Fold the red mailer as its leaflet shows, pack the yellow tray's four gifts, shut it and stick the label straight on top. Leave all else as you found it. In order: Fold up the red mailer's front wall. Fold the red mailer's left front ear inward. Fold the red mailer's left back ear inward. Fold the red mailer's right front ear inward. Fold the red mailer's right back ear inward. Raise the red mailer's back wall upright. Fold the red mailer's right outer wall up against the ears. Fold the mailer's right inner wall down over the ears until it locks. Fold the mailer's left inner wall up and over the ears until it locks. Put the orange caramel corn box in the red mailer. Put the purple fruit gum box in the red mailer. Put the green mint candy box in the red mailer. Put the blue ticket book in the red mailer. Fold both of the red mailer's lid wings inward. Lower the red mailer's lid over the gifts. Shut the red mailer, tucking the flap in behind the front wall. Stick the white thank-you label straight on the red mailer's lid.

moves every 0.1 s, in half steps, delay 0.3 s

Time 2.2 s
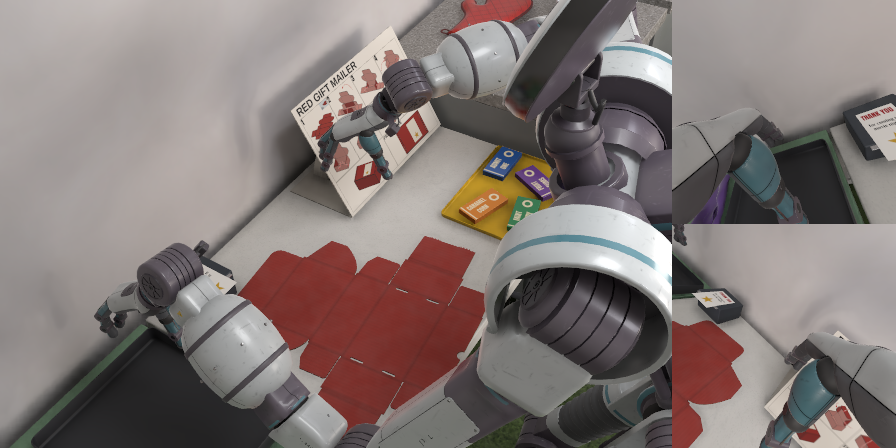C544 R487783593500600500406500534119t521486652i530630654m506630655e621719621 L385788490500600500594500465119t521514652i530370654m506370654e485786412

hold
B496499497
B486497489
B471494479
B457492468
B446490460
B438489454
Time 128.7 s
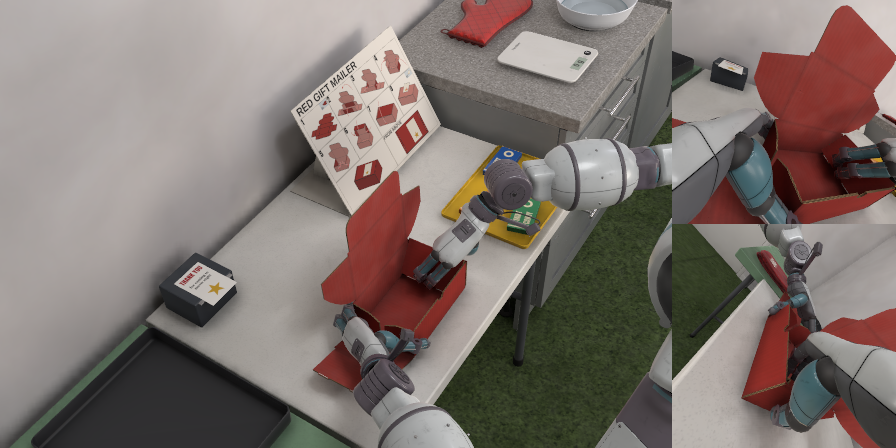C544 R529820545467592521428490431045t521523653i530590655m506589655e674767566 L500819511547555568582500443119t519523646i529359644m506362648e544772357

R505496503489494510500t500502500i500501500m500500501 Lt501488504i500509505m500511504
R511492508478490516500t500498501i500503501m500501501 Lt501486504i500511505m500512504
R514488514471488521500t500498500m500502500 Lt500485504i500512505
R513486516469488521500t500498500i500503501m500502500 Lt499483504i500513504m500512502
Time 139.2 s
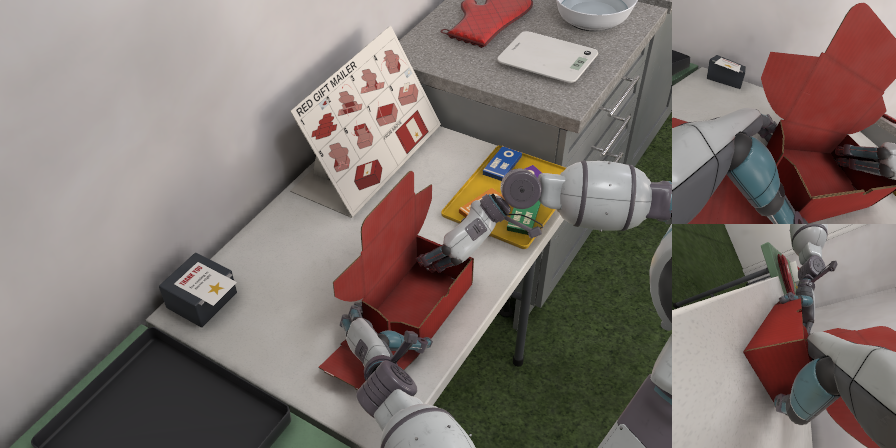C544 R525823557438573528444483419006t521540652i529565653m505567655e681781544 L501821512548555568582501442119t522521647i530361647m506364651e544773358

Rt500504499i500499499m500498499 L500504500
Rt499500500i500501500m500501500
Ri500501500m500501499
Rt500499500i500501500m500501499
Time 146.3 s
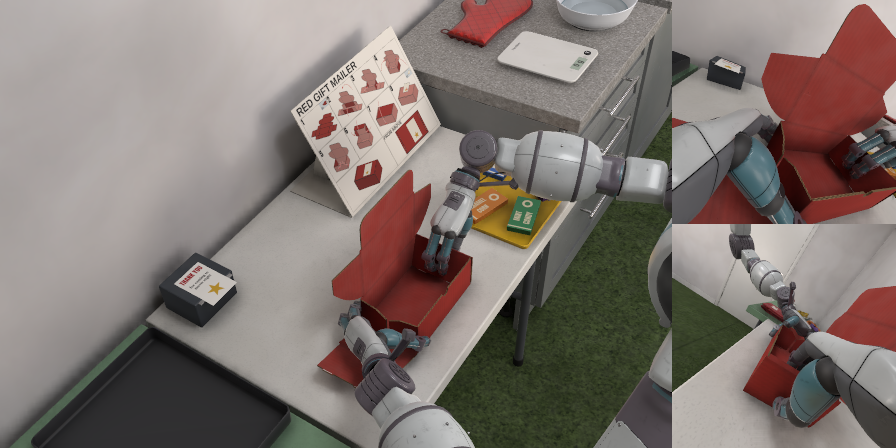C544 R533820552483595475444470422021t522538652i530578654m506580654e658776554 L500820512548555568582501442119t521521647i530363648m506365652e544772358

R503500504493500505500t500507499i500493499m500497500
R503500504493500505500t500507498i500492498m500496499
Rt500508498i500491498m500496499
Rt501510498i500490497m500495499
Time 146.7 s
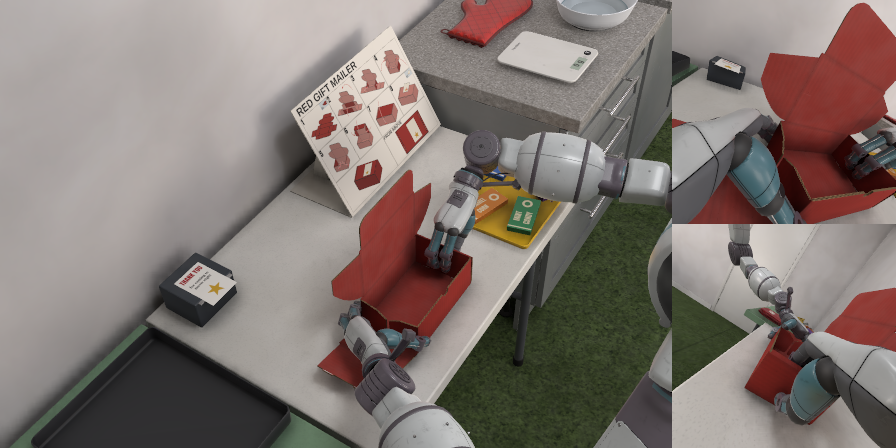C544 R534820553479593471446464424010t522544650i530573653m506575653e659777553 L501820512548555568582501442119t521521647i530363648m507365652e544772358

Rt501510497i499489497m500495499
Rt501512496i499488496m500494498
Rt501514496i499488496m500494498
Rt501515495i500487496m500494498
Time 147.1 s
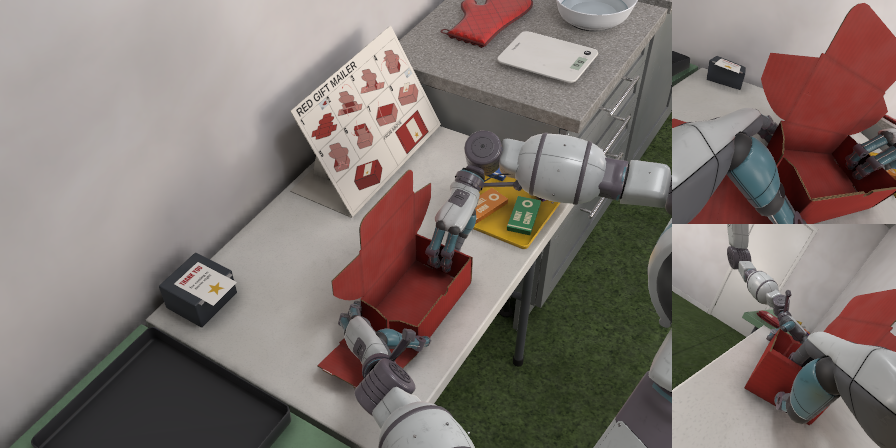C544 R534820553478592468446461425007t522545651i530571653m506572653e659777552 L501820512548555568582501442119t521521647i530363648m507365651e544772358

Rt502516495m501493498
R500500500503500495500t502518494i500485495m501492497
R498500498513500490500t502519493i499485494
R497498496522500484500
R497500496526500484500t502522492i499483493m500491496
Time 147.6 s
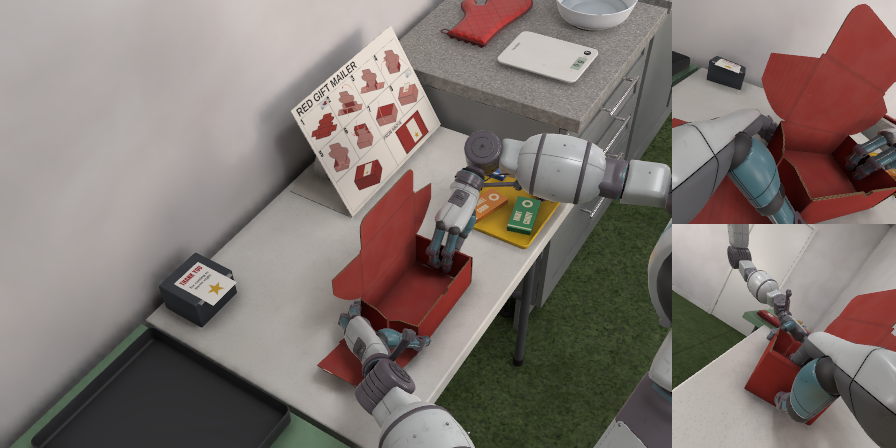C544 R534821553479593469446463425005t522545651i530570654m506571654e659777553 L501820512548555568582501442119t521521647i531364648m507365651e544772358

R497500496525500482500
R497502496525500482500t502524491i500483493
R497504496525500482500t503525490i500483493m501491496
R497504496525500482500
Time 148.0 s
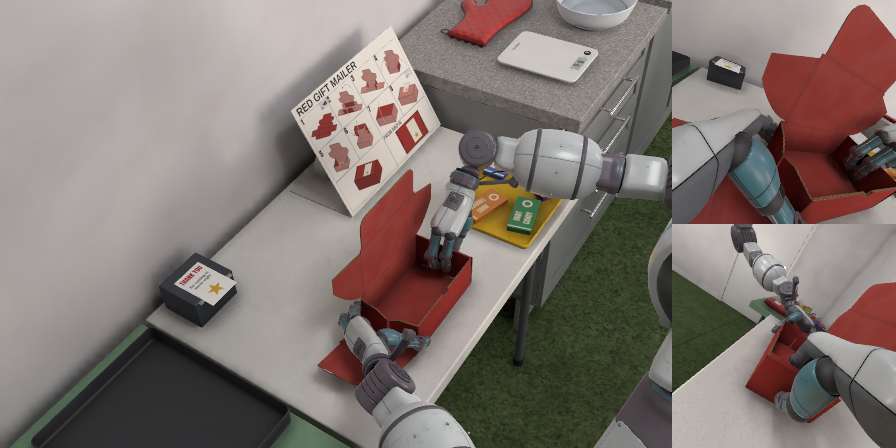C544 R534820553488598483443479421004t522545652i529569654m506570653e658775556 L501820512548555568582501442119t521521647i531364648m507365651e544772358

R497506496525500482500t503527489i501482493
R497506496527500481500
R500508498522500484500t503529488
Rt502531487i498482492m500492497
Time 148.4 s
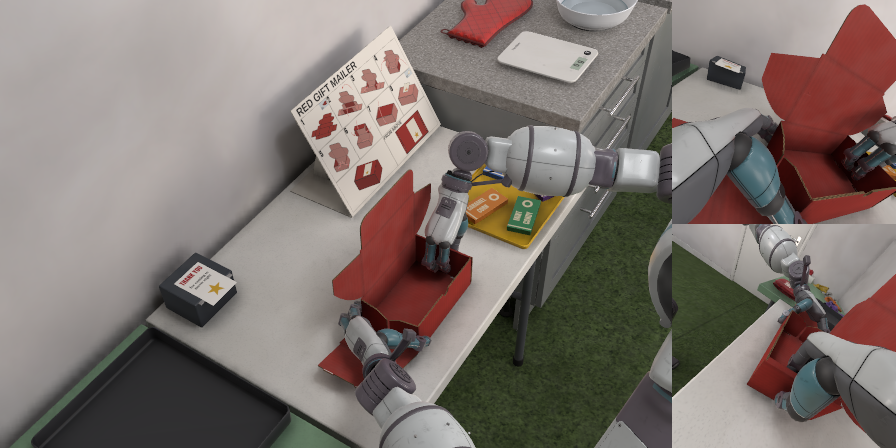C544 R533821552502600502442502419003t522544652i529568653m506568652e653771560 L501820512548555568582501442119t521521647i531364648m507365651e544773358

R502506502t502532486
Rt503533485i498482492m500492497
hold
hold
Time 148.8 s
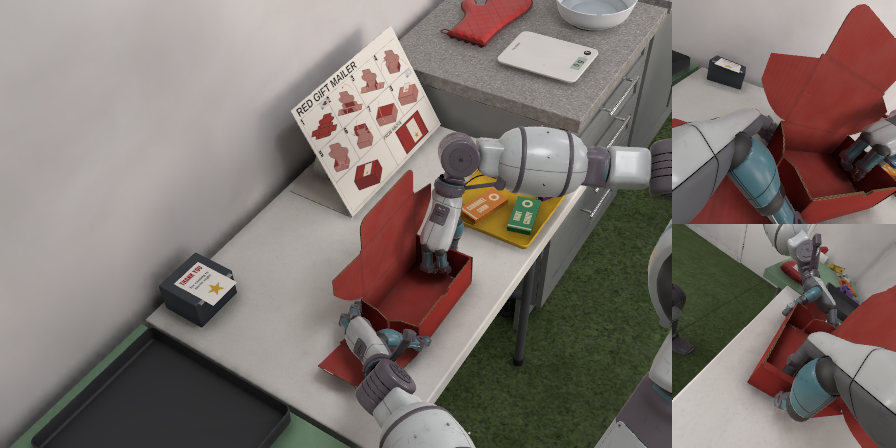C544 R533821552508599511442513419003t522544652i530567653m506568652e650770561 L501820512548555568582501442119t521521647i531364648m507365651e544773358

R503512504
R503516504
R503520504
R502524502
R503526504502500498500i500480491m501491497
hold
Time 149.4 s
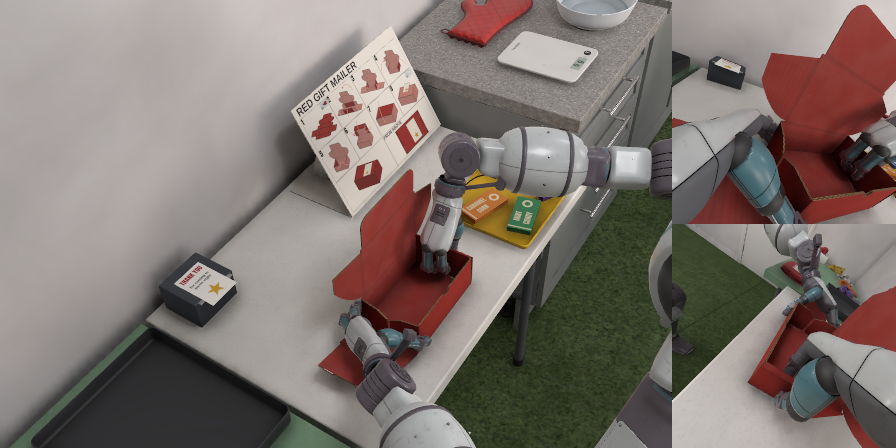C544 R533821552508599510442513419003t522544652i529567653m506567652e650770561 L501820512548555568582501442119t521521647i531364648m506365651e544773358

hold
hold
hold
Rt504528490i503485494m500494498
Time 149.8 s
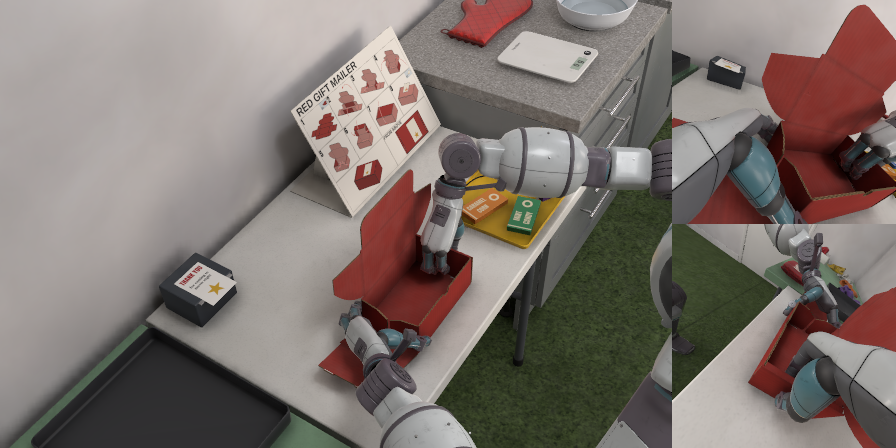C544 R533821552508599511443513419003t521543652i525566652m506567652e650770561 L501820512548555568582501442119t521521647i530363648m506365651e544773358

Rt503524491i504487495m500495498
R501526506t503521493i503489496m500496499
Rt502518494i501490497m500497499
R505526503t501517495i500491497
R505526503t501516495i500492497m500497499
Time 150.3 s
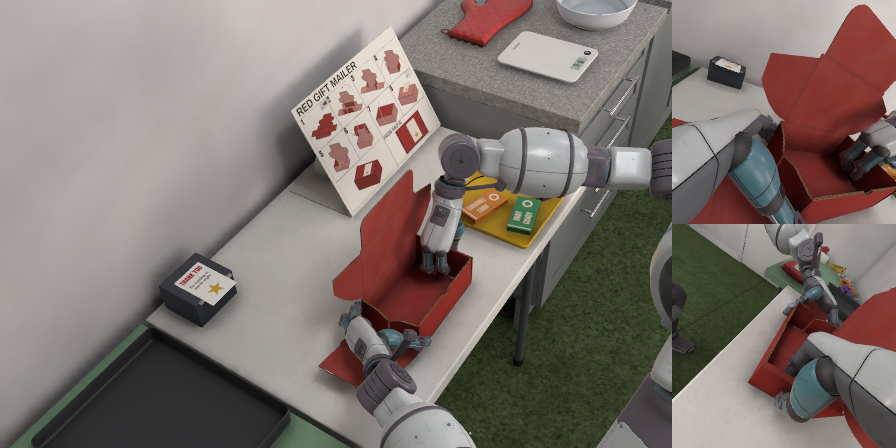C544 R533821552508599511443514419003t522543652i530566653m506567653e650770561 L501820512548555569582501442119t521521647i530363648m506365651e545773358

Rt501515495
Ri500493497
Rt501514496m500498500
hold
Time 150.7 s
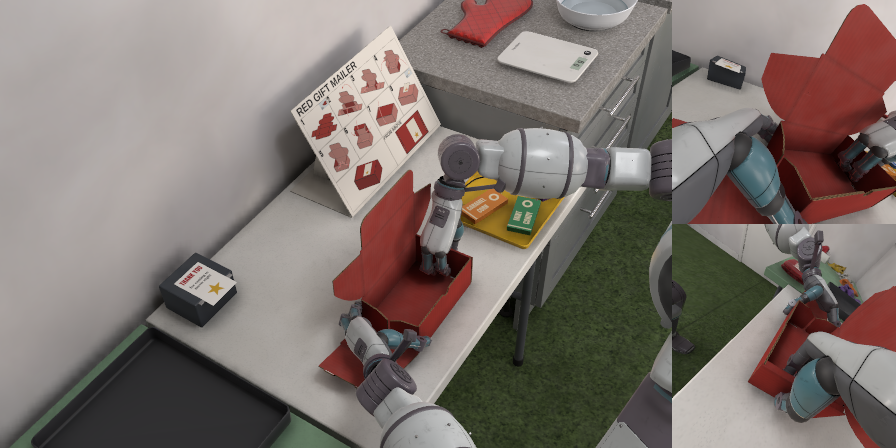C544 R533822552508599511443514419004t522542652i530566653m506567652e650770561 L501820512548555569582501442119t521521647i530363648m506365651e545773358

Ri499493498
Rt500507498i500496499m500499499
R502518502t500500499i500499500
R502514502t500499500i500500499m500500499
Ri500500499m500501500
R502502502t500499500i500501499
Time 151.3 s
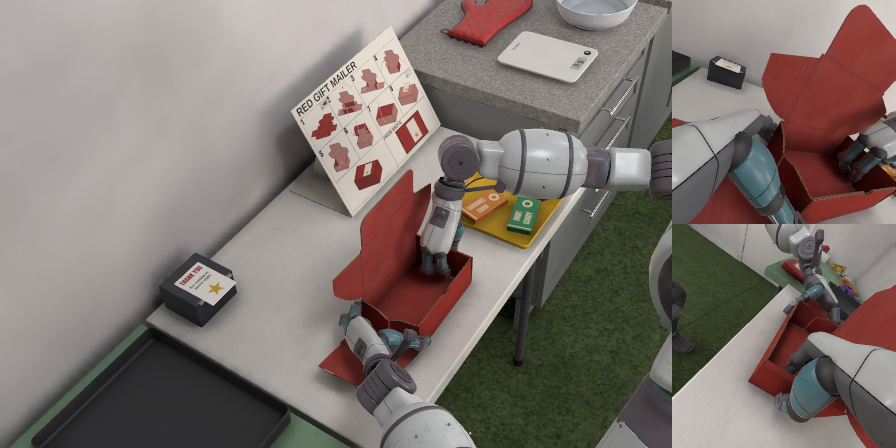C544 R533823552508599511443514419006t522542652i530568654m506568653e650771560 L501820512548555569582501442119t521521647i530363648m506365651e545773358

Ri500501500m500501500
R502500502t500495500i500505500m500505500
Rt500494501i500511501m500512501
Ri500512501m501513502
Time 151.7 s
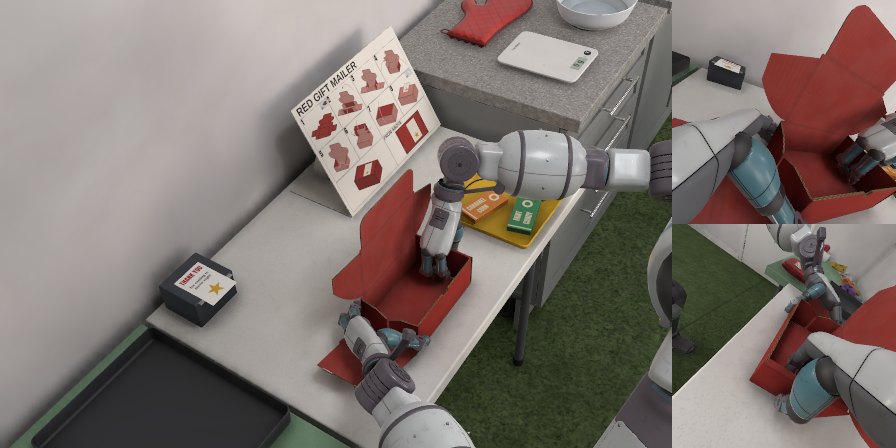C544 R533823552508599511443514419009t522541652i530570653m505570653e650771560 L501820512548555568582501442119t521521647i531363648m506365651e544773358

Ri500511501
Rm500501501
Ri499502500
Ri500497500
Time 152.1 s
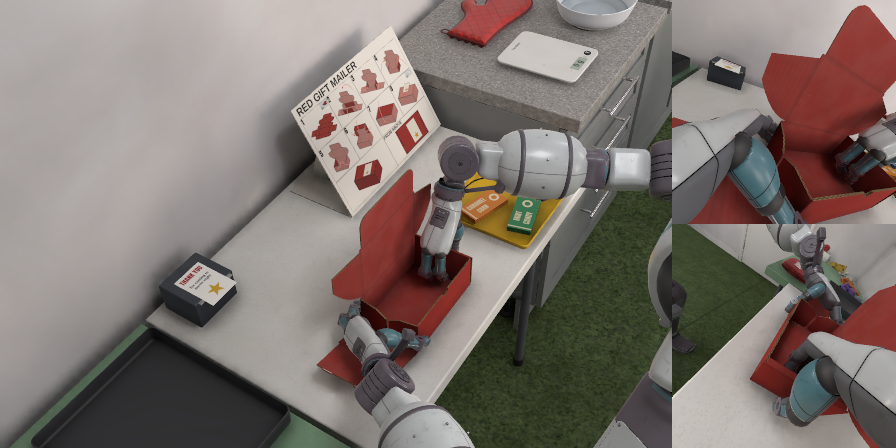C544 R533823552509599511443514419028t522535653i530583654m506583654e650770560 L500820512548555568582501442119t521521647i530363648m506365651e544772358

Ri500496500m500498499
hold
Ri500498500
Rm500498500
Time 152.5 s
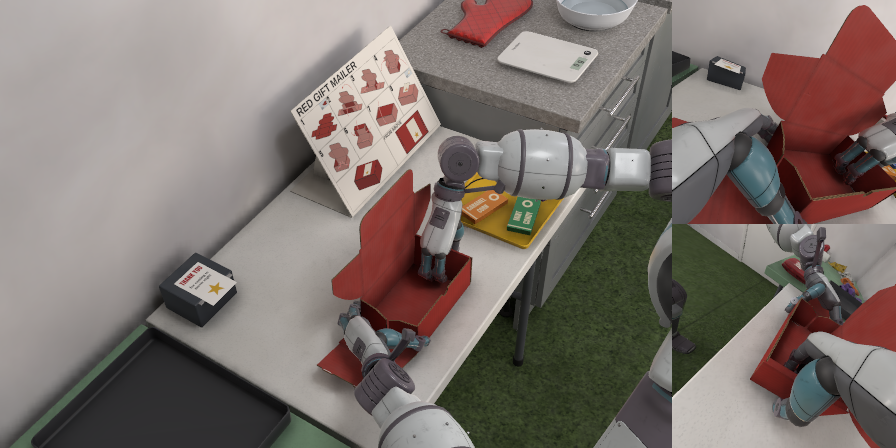C544 R533823552509599511443514419028t522534653i530584654m506582655e650770560 L500820512548555568582501442119t521521647i530363648m506365651e544772358

Rt500498500i500502500m500501500 Lt499497501i499505502m500503501
R500500500495500505500t500494500i500506500m500506500 Lt500499500i500502500m500501500
R500498498491502508500t500491500i500509500m500511500 Lt500501500i501500500m500500499
R502496498488502514500t500489500i500511500m500515500 Li500499499m500499499
R499494494489500518500t500489500i500511500m500515499 Lt500501499i500499499
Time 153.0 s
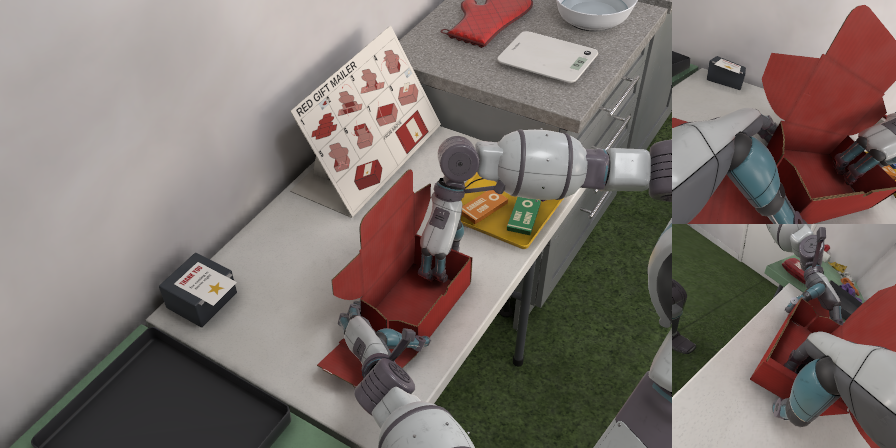C544 R533823552508599511443514419029t521533653i530583654m506582654e650770560 L500820512548555568582501442119t521521647i530363648m506364651e544772358

R501496494489500520500t500491500i500510500m500508500
R499494492489500520500i500507500m500502500
R499494494489500520500i500505500 Lt499499500i500501501
R499494494491500520500
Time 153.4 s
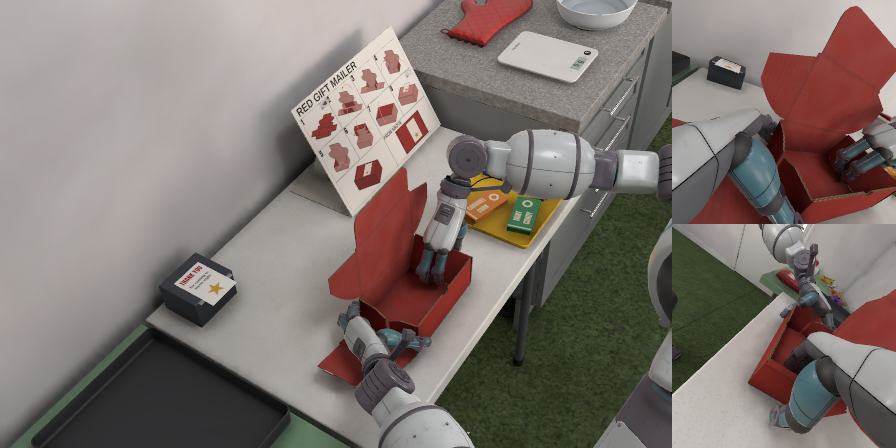C544 R533822551497600503441500419060t521519653i530598655m506601654e655773558 L500820512548555568582501442119t522524646i530361646m506363650e544772358

R499496494491500518500i500499500m500499500 Li501502502
R499496494493502517500i500497500 Lt499498501i501503502
R499496496494502515500 Li501504502
R499496496496502515500
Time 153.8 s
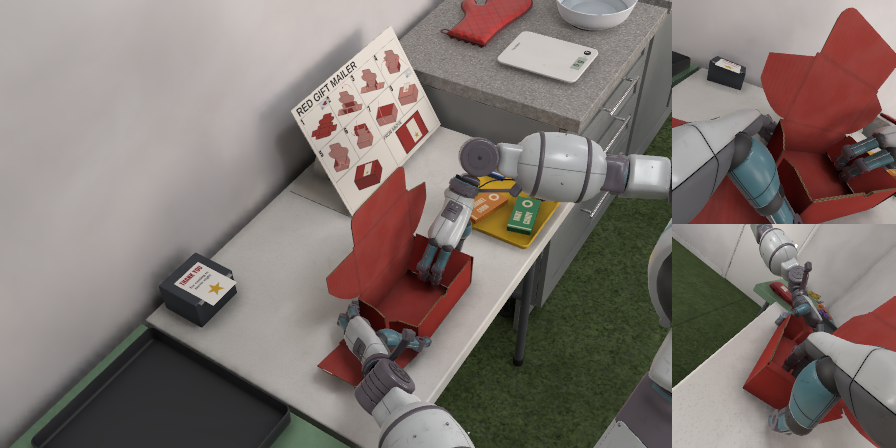C544 R532821550485599497442488419064t521517653i530603655m506600654e660774556 L500820512548555568582501442119t521524645i530359646m506363650e544772358

R492496499500502512500i500498500 Li500504501
R485498505502502512500 Li500504501
R470498515504502510500e482506489
R463502522503502508500 Lt500498500
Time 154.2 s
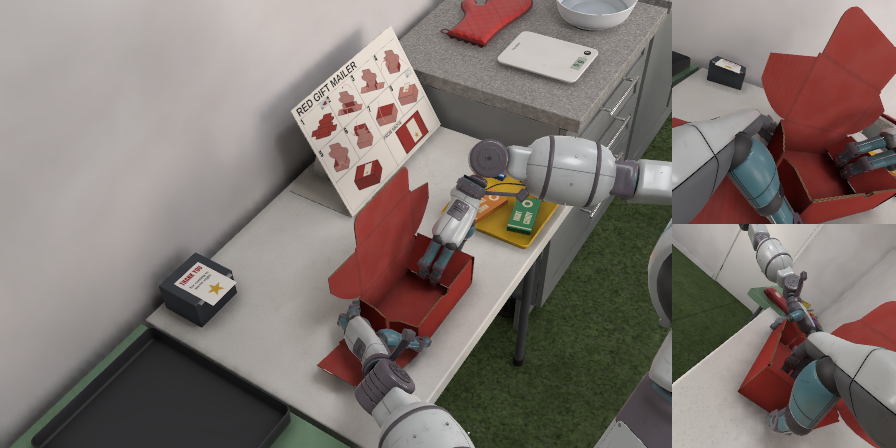C544 R531819549473596494443479421063t521517653i530600655m506600654e665777553 L500820512548555568582501442119t521523646i531361647m506363650e544772358

R461500523503502508500 Li499503501
R471502519505502505500t500502500i500498500m500499500
R483504509507502503500t500505500i500499500m500495500
R494504501506502501500
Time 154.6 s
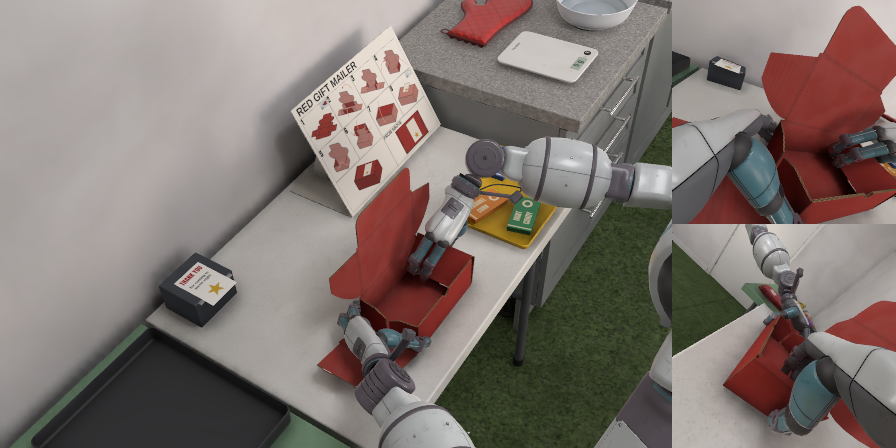C544 R524819553468595496443477421062t521517653i530599655m506600654e660777552 L500820512548555568582501442119t521523646i531362647m506363650e544772358

R502504500507502505500t500499500m500495500
R504502501507502507500m500495500 Li501502501
R505504503505502507500
R505502505505502507500t500501500m500501500
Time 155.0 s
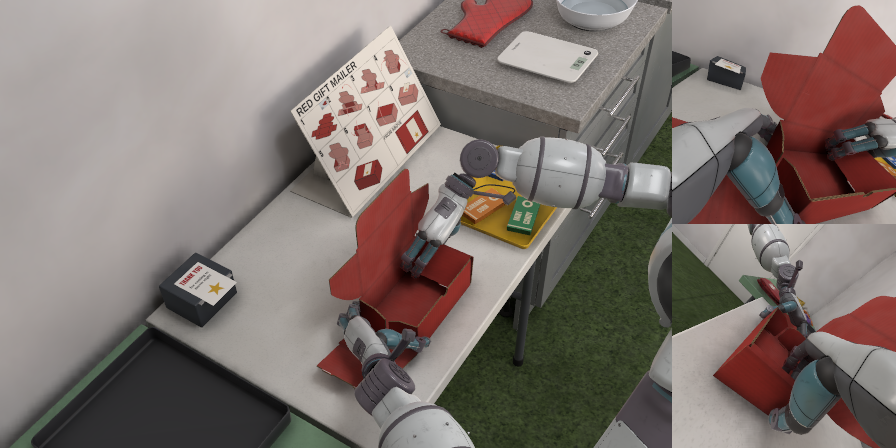C544 R522820554466594500443479421057t521519653i530598655m506595654e659777552 L500820512548555568582501442119t521522646i530362647m506363650e544772358

R505502505506502509500t500507500i500496500m500499500
R507502505506502509500 Lt500499501
R509504503508502511500t500506500i500495500
R507502503510504514500t500505499i500495499m500497499
